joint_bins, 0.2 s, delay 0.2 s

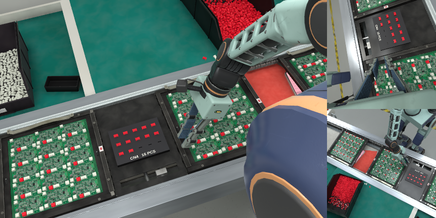R joints -19 31 4 113 37 40 66, 408 279 83, -13 40 -91, 96 29 -1, 22. Torso joints 276. Base. Camera -141 300 898, 62 4 -78, -1 -100 -6

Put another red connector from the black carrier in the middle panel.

111 135 128 114 125 127 147 41 128 128 128 128
